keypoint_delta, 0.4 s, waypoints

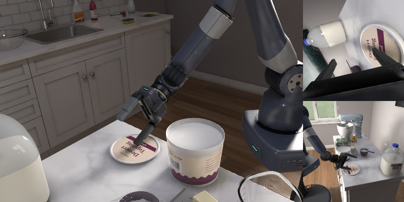R -79 415 654, -60 43 -67, 29 90 32, 109. Camera 487, -2 45 89, 100 5 0

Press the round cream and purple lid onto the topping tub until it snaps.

R531502533498498499502505503
